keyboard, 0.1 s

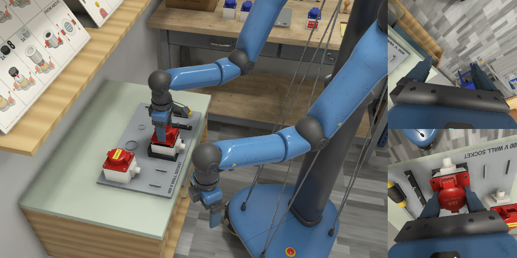R -112 922 939, 0 100 0, -26 0 -97, 57. L 26 902 601, 0 100 0, 46 0 -89, 94. Base. Camera 1025, -1 69 72, 100 1 0

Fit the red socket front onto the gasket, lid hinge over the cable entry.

R> a1 f2 s1 x9
